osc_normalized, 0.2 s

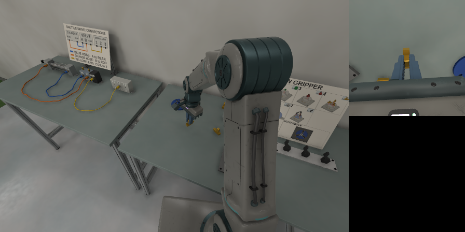R 516 137 96, 1 0 -100, 73 68 1, 9. Base. Camera 3 159 674, 68 7 -73, 11 -99 0

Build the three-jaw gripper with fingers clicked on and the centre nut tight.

[-0.232, -0.273, 0.029, -0.001, 0.002, -0.170, 1.00, 0.000, 0.000, 0.000]
